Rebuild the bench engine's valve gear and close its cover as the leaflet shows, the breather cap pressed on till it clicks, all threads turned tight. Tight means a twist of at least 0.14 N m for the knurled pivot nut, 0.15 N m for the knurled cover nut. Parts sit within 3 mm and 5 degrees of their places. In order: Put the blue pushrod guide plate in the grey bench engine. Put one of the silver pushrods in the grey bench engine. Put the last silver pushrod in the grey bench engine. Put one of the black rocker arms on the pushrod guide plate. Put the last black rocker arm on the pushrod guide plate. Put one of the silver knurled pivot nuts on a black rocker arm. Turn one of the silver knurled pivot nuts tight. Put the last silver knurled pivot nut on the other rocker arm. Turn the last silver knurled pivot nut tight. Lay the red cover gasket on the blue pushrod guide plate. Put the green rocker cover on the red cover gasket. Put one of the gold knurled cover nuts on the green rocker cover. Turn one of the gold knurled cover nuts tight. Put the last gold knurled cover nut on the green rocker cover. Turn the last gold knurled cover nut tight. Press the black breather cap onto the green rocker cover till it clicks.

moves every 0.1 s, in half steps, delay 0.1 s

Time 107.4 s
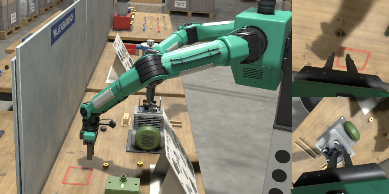C520 R516684727501600499440499420020e564616807 L453727660500600499496499400035e511612617

R505498499497614501500
R505498499497616501500
R505498499497616501500
R505498499497614501500
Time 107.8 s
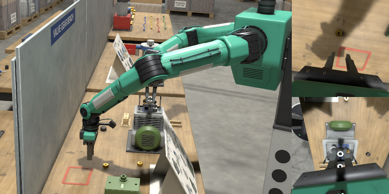C520 R516684727501600499400501495020e565620807 L453727660501600499496499400035e511612617

R505498499498616499500
R505498499498616499500
R505500499498616499500
R508500498498616499500
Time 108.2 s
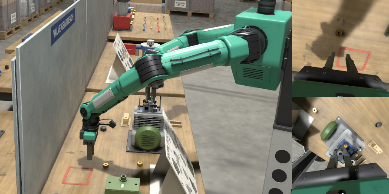C520 R516684727501600498432501574020e567625806 L453727660500600499496499400035e511612617

R508498498498614499500
R508498498498614499500e511536490
R508498498498616499500
R506498497498616499500
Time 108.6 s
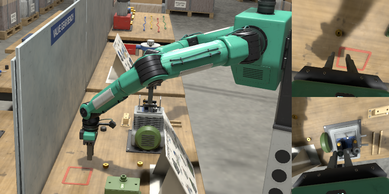C520 R516684727500600499513501599020e569631805 L453727660501600499496499400035e511612617

R506500497497614501500
R506500497497616501500
R507500495498616499500
R507500495498612499500
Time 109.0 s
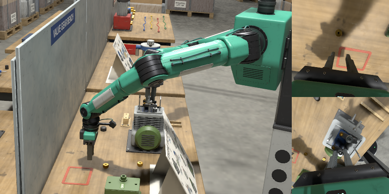C520 R516684728500600499585500553020e571638803 L453727660500600499496499400035e511612617

R507498495497596501500
R507498495497574501510
R507498495498542499509
hold
